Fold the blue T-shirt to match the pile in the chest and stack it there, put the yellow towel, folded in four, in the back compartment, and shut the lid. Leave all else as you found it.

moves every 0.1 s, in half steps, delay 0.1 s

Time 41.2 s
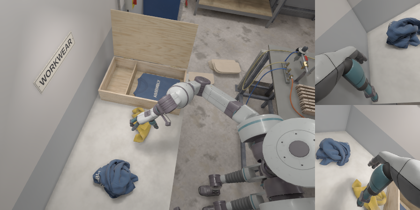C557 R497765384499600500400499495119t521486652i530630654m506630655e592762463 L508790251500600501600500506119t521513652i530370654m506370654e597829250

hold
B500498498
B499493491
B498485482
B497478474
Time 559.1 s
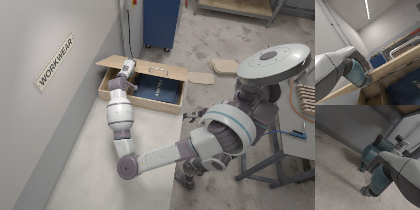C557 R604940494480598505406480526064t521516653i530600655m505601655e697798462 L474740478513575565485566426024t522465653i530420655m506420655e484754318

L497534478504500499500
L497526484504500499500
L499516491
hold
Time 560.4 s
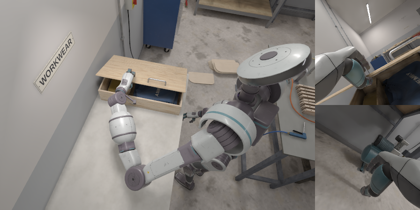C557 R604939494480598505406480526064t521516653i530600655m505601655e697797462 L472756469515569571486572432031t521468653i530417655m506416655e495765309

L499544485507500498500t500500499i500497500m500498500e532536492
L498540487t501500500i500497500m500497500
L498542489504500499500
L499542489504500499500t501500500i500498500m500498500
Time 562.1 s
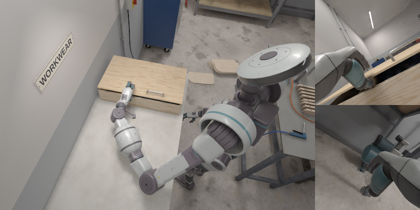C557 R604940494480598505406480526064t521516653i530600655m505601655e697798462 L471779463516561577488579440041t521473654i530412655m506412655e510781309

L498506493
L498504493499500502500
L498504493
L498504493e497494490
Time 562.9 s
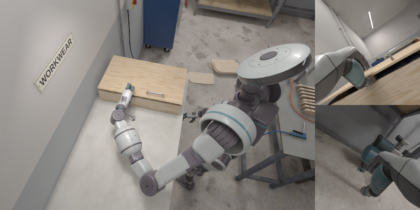C557 R604940494480598505406480526064t521516653i530600655m505601655e697798462 L471781461516562577488579440036t522468653i530412655m506412655e511781307

Lt499501500
L498502495t499502500
L498504495t499504500
L499506496t499505500
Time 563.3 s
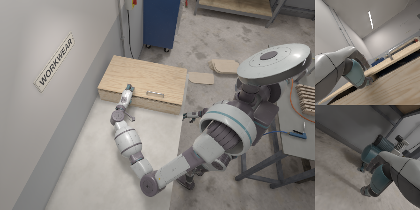C557 R604940494480598505406480526064t521516653i530600655m505601655e697798462 L471782460516562577488579440034t522467653i530412655m506412655e512782306

L499506496t499507500
L499506496t499508501
L499506496t499510501
R500500500 L500500500500500500500t499512502
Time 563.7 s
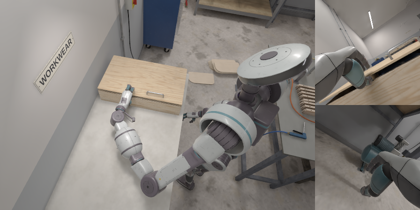C557 R604940494480598505406480526064t521516653i530600655m505601655e697798462 L471782459516562577488579440033t521465652i530412655m506412655e512782306

Lt499514502
Lt499514502
Lt499514502
Lt499515502
Lt499515502
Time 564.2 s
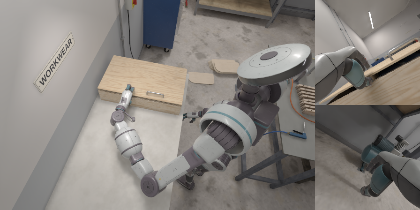C557 R604940494480598505406480526064t521516653i530600655m505601655e697798462 L471782460516561577488579440036t521468652i530412655m506412655e512782306

L499506497t500516501
L499504497t500516501
L498502499t500517501
L499500502497500501500t499517502
L501500503
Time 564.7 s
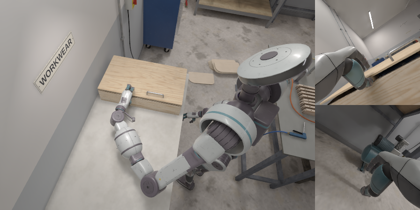C557 R604940494480598505406480526064t521516653i530600655m505601655e697798462 L471781459516561577488579440039t522471653i530412655m506412655e512781306

Lt499515501
L500498500t500494500
L499500497t501488499
Lt501488499
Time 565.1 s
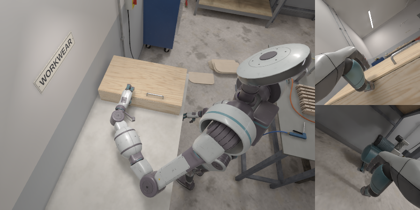C557 R604940494480598505406480526064t521516653i530600655m505601655e697798462 L471781459515562577488578439050t521482654i530412655m506412655e511781305

L501504498
L500504500t500496500
L500504500t500497500
L500504500t500497500
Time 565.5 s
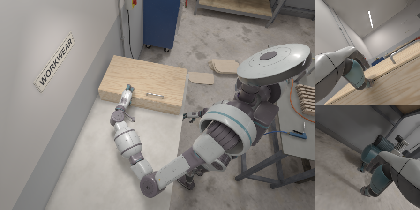C557 R604940494480598505406480526064t521516653i530600655m505601655e697798462 L470782459515562577487578439041t521473653i530412655m506412655e512781305

hold
hold
hold
L500496487t500502500i500497500m500498500
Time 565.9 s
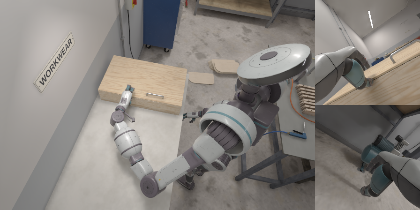C557 R604940494480598505406480526064t521516653i530600655m505601655e697798462 L470782459515562577487578439040t521472653i530412655m506412655e512781305

L497490472498500499500t500501500i500499500m500499500
L496484463496500501500t500505500i500496500m500496500
L499482460t500502500i500499500m500499500
L502480456496498501500t500504500i500496500m500496500
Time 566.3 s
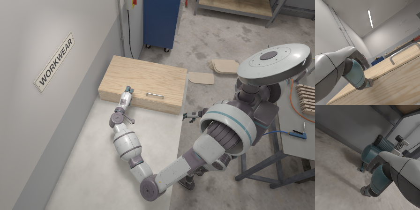C557 R604940494480598505406480526064t521516653i530600655m505601655e697798462 L470779452515564575487577437046t521475653i530409655m506409655e512778298

L505474455494496500500t500501500i500499500m500499500
L506468451491496501500t500504500i500496500m500496500e489452439
L509468450491498501500t500501500i500499500m500499500e489448439
L509468450493498502500t500504500i500497500m500496500e493448440
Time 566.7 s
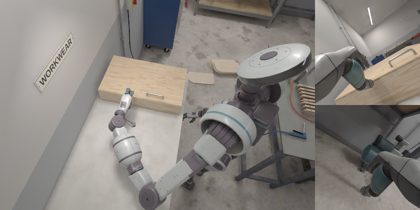C557 R604940494480598505406480526064t521516653i530600655m505601655e697797462 L471773441512568572489573433052t521478653i530405655m506406655e510769286

L509468450494498500500t500501500i500499500m500499500e495448441
L508468452494496500500t500504500i500496500m500496500
L508468452493496502500t500501500i500499500m500500499
L508466452493498502500t500504500i500496500m500497500
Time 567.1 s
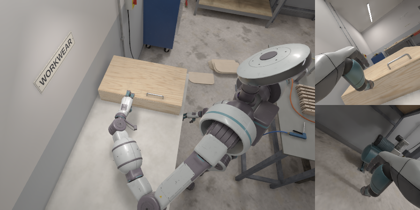C557 R604940494480598505406480526064t521516653i530600655m505601655e697798462 L473767430509572569490570429057t521481653i530403655m506403655e509757273

L508470454494498500500t500507500i500494500m500494500
L505482472t501510500i500491500m500490500
L501494490498500499500t501509500i500492500m500491500
hold
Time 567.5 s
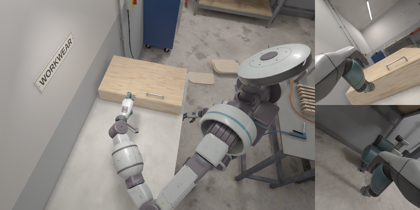C557 R604940494480598505406480526064t521516653i530600655m505601655e697798462 L474763423509574567491567427072t521488653i530395655m505395654e510750267

hold
Lt500501500
hold
hold
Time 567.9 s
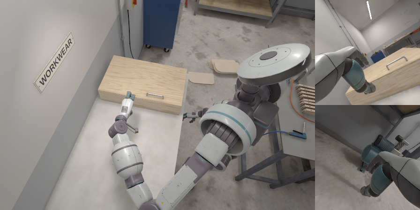C557 R604940494480598505406480526064t521516653i530600655m505601655e697798462 L474763424509574567491567426080t522492653i530392655m505392655e510750267

hold
L500500500
hold
hold
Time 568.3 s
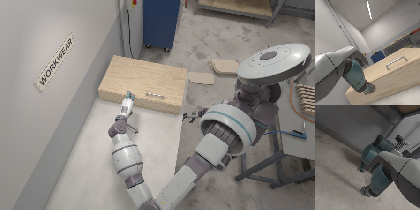C557 R604940494480598505406480526064t521516653i530600655m505601655e697798462 L474763424509574567491567426080t521492653i530392655m505392655e510750267

hold
hold
hold
hold
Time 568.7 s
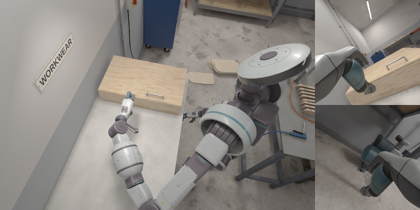C557 R604940494480598505406480526064t521516653i530600655m505601655e697798462 L474763423509574567491567427080t521492653i530392655m505392655e510750267

done
